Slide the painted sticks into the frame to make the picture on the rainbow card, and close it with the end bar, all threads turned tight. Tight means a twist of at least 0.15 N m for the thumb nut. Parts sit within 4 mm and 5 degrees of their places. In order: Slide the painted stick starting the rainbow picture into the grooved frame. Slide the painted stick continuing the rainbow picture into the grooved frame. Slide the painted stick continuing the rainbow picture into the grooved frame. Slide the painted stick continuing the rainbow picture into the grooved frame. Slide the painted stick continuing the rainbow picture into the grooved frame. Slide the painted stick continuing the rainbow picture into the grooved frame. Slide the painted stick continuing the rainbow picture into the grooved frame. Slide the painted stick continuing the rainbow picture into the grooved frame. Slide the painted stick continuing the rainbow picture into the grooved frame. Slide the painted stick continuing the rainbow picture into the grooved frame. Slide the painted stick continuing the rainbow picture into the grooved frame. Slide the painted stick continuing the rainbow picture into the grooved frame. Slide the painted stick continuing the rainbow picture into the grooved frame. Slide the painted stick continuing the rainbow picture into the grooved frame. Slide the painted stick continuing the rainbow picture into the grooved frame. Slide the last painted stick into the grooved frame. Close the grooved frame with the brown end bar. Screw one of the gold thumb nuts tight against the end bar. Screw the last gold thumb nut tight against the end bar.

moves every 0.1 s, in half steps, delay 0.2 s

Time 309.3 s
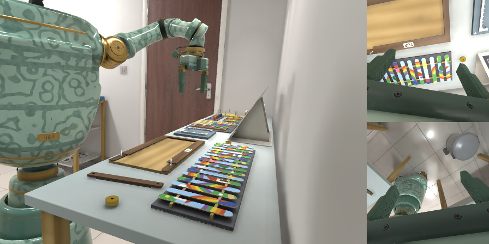C509 R402487283500600501430500429110e337455306 L508510459501600500570499571110e471439519

hold
B500503497
B500511490
L500500502 B499522481
R503498505 B499533472
B499542464
B500549458
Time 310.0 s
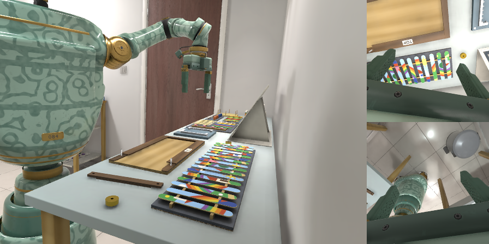C509 R400487286500600501427500431110e337455310 L513510458501600500573499569110e477439520

B500552454
B500553454
B499551456
B499546460
B499539465
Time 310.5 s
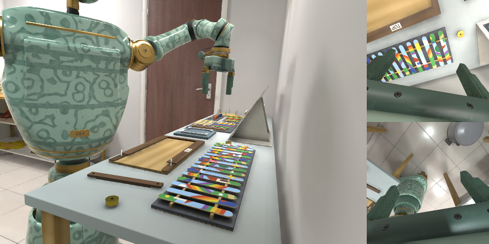C509 R394487301500600501418500443110e336455334 L533510453501600500582499557110e505439520

B500530473
B500520483
hold
hold
hold
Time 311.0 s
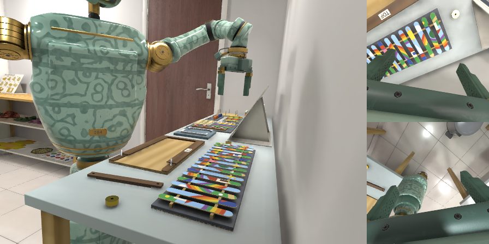C509 R393487311500600501412500452110e337455352 L545510449500600500588500548110e528439517

hold
hold
hold
hold
hold
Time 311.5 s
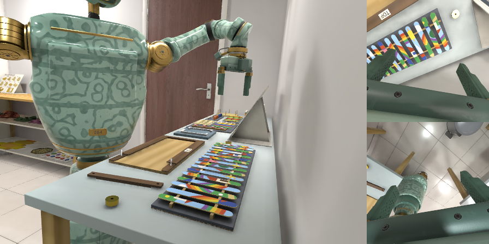C509 R392487311500600501412500452110e337455352 L545510449501600500588500548110e527439518

L490514479500494500460
L482532455500488500460
L473548432500480500460
L466558416500472500460
L460566406500468500464
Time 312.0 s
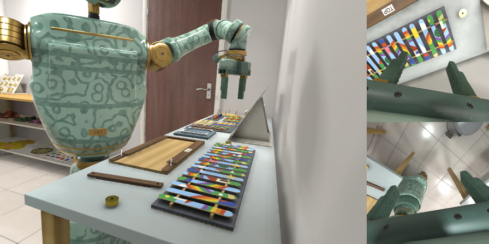C509 R392487311500600501412500452110e337455352 L542516441501600500583499555058e532439509

L458570400498466500500
L458570398498464500500
L459572396498464500500e505508357
L458570398496466501500e509542375
L459568402496468501500e513562400
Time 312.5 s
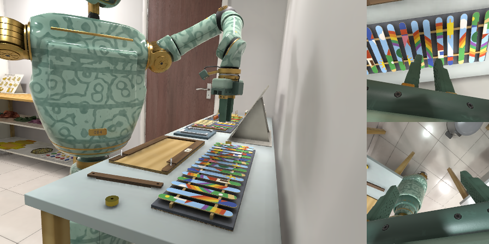C509 R392487311500600501412500452110e337455352 L532532417501600502565498576022e537436480

L466556418496472501500e509564420
L472544434498478500500e499552432
L477534447498482500500e499542452
L483528459496486499500e498534465
L491516475498492500500e499522479
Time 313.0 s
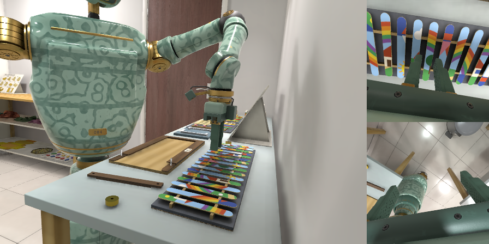C509 R392487311500600501412500452110e337455352 L522548395500600501543499590022e538451451

hold
hold
hold
hold
hold
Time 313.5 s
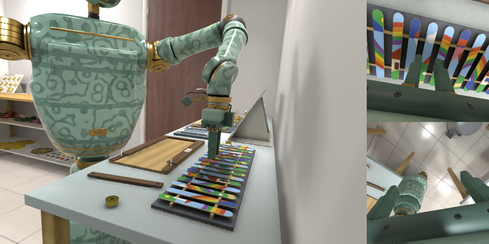C509 R392487311500600501412500452110e337455352 L521550392500600501540499592022e537454449

L500498502
hold
L501498502
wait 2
L507512496
L517526490498498500500
L517534490
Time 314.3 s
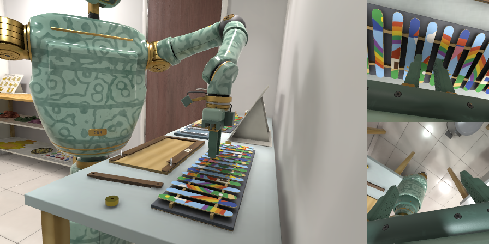C509 R392487311500600501412500452110e337455352 L522551391500600500540500592022e538454449

L512534494
L504530499
L500524500
L498514501
hold
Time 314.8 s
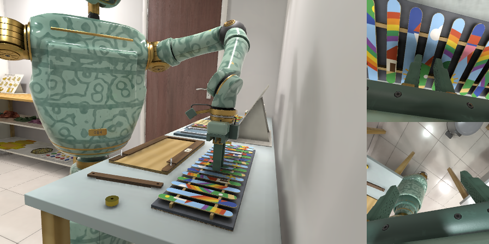C509 R392487311500600501412500452110e337455352 L525560390500600500539500592022e538460446

hold
L500498500
L500498500500500500492
hold
hold
L500498500498500500495
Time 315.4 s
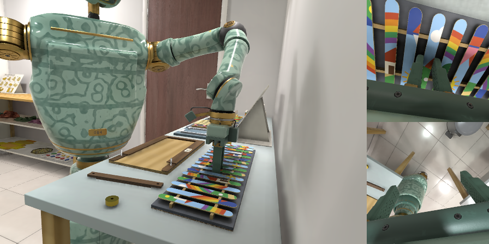C509 R392487311500600501412500452110e337455352 L525560390500600500539500592017e538460445

L500494502
L499474504500508500500
L496450507500518500500
L483434527500532500500e509470541
L471430553500544500500
L459438577502552500500
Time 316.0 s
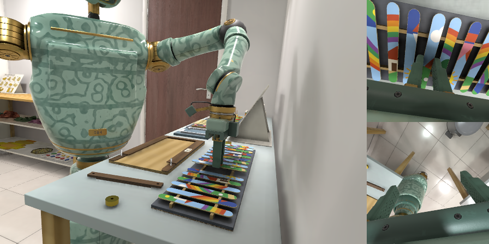C509 R392487311500600501412500452110e337455352 L524555390500600499545501590017e538457448

L453448588502554500500
L454460582502548499500e511486566
L461468569502542500500
L468476558502534500500
L474480549502528500500
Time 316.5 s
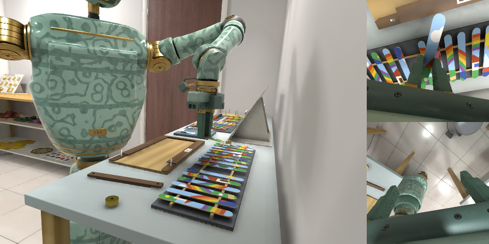C509 R392487311500600501412500452110e337455352 L515540408501600498578500563017e542449466

L483488529502518500500
hold
L500500502
hold
hold
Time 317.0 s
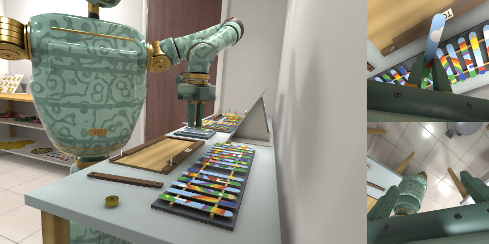C509 R392487311500600501412500452110e337455352 L509536418500600499589500545017e542448474

L501498502
L509496506500498500500
L520492511500496500500
L531490517500494500500
L538488523500492498500
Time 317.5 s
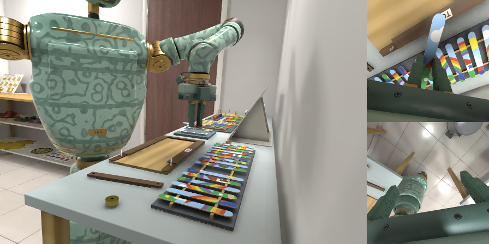C509 R392487311500600501412500452110e337455352 L510536418500600499589500546017e543449475

L543486528500490498500
L543484535500490498500e498508561
L542486539500490500500e495510565
L541488543500490500500e495522567
L537490544502490499500e496530563
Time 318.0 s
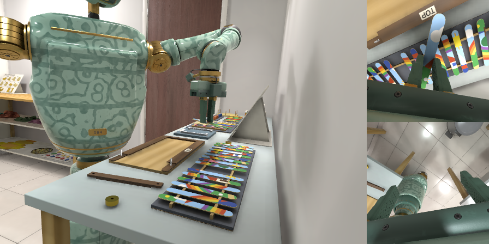C509 R392487311500600501412500452110e337455352 L520532425501600499585500552017e543451489

L529494544502492499500e495534558
L521500542e494540554
L512506538e493546546
L499514533500506498500
L488518524502510499500e500574527
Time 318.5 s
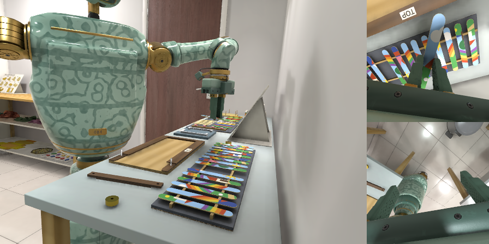C509 R392487311500600501412500452110e337455352 L529531436500600499581500558017e542460506

L489514514502508500500e496586516
L489510504500508500500e498590501
L481510493500516500500e501574486
L470512487500524498500e504560472
L464512479500530498500e507554463
